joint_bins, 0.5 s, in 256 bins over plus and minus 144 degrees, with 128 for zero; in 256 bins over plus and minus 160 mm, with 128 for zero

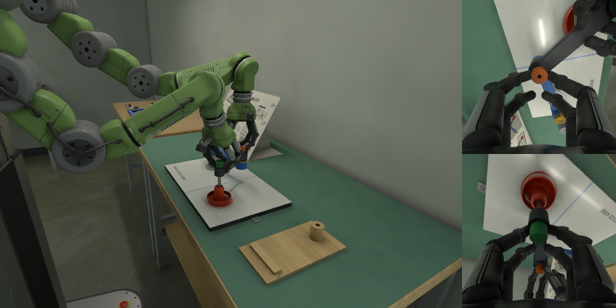R joints -6 -2 25 95 150 123 16, 532 -94 131, 28 25 -93, -66 75 1, 19, tips 18 -17 147, 18 18 147, -18 15 146, -18 -13 146. L joints -21 44 3 59 130 134 149, 613 -2 149, 0 0 -100, -100 4 0, 22, tips 18 19 145, 18 -19 146, -18 -13 143, -18 12 143. Torso joints 830. Base. Camera 311 -795 461, 30 88 -38, 95 -31 2

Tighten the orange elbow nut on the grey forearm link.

128 128 128 128 128 128 128 9 128 128 128 128 128 128 128 128 128 128 128 128 128 128 128 128 128 128 128 3 128 119 123 128 138 121 128 137 123 128 120 123 128 128 128 128
